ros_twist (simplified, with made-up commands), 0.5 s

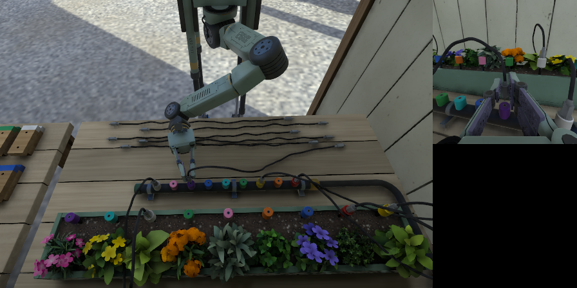R 824 -113 113, 98 22 0, 22 -98 0, 14. Base. Camera 1123 -18 716, -56 -1 -83, 1 100 -2

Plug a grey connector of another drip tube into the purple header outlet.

twist: {linear: {x: 0.001, y: 0.002, z: -0.022}, angular: {x: 0.00, y: 0.00, z: 0.00}}
gripper: {position: 0.000}
cmd_vel: {linear: {x: 0.000, y: 0.000}, angular: {z: 0.000}}
